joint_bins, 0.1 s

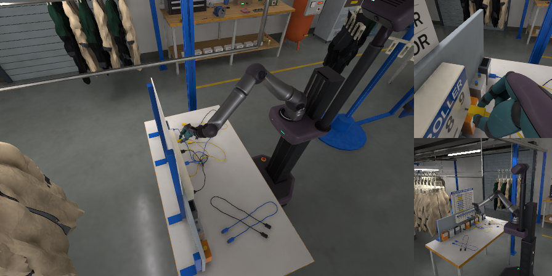R joints 10 55 27 75 93 -60 -19, 744 -59 208, 59 -3 -81, -4 -100 0, 3, tips 15 34 124, 16 58 126, 7 45 63, -10 43 56, -22 42 51. Torso joints 764. Base. Camera 863 679 1087, -23 -61 -76, -94 34 1

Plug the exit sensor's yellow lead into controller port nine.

128 128 128 128 128 128 128 0 128 128 128 128 128 128 128 128 127 128 128 128 128 128 128 128 128 128 128
